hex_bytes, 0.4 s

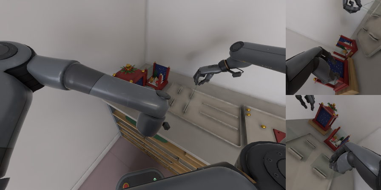R 353 386 473, -6 100 4, -87 -8 49, 0, tips 17 40 123, 24 54 125, 6 53 124, -13 41 58. L 10 371 335, -32 76 56, -34 46 -82, 17, tips 17 -23 124, 25 -69 125, 6 -44 75, -13 -40 67. Base. Camera 517, 0 72 69, 100 0 0

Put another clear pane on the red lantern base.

7FE98F54E800800800FFF8008008008008008008008008007FE80C7F6800800800800800800D3B800800800800800800800800800800800800800800800
